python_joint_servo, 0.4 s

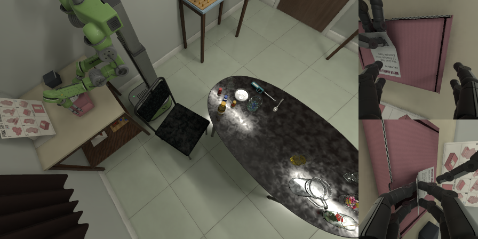R joints -39 -33 50 102 -1 -93 61, 489 -21 99, 76 1 -65, 65 1 76, 0, tips 18 -5 146, 18 6 146, -18 6 145, -18 -5 146. L joints -5 -3 87 24 65 -129 -33, 553 75 101, 3 -31 -95, 0 95 -31, 126, tips 19 74 147, 18 -74 146, -18 -74 146, -18 74 146. Torso joints 628. Base. Camera 97 1104 1092, -12 -34 -93, -78 61 -13
right.servo_j([-0.681, -0.575, 0.880, 1.778, -0.017, -1.632, 1.071])
right.gripper.move(0.000)
right.move_thumb(0.018, -0.005, 0.146)
right.move_index(0.018, 0.006, 0.146)
right.move_middle(-0.018, 0.006, 0.145)
right.move_ring(-0.018, -0.005, 0.146)
left.servo_j([-0.096, -0.049, 1.511, 0.413, 1.131, -2.255, -0.575])
left.gripper.move(0.126)
left.move_thumb(0.019, 0.074, 0.147)
left.move_index(0.018, -0.074, 0.146)
left.move_middle(-0.018, -0.074, 0.146)
left.move_ring(-0.018, 0.074, 0.146)
torso.move(0.628)
base.move(0.000, 0.000, 0.000)

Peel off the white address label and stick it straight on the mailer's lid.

right.servo_j([-0.681, -0.591, 0.892, 1.758, -0.031, -1.606, 1.072])
right.move_thumb(0.018, 0.023, 0.128)
right.move_index(0.018, -0.032, 0.118)
right.move_middle(-0.018, -0.028, 0.123)
right.move_ring(-0.018, 0.036, 0.111)
left.servo_j([-0.097, -0.064, 1.451, 0.449, 1.090, -2.195, -0.625])
torso.move(0.634)
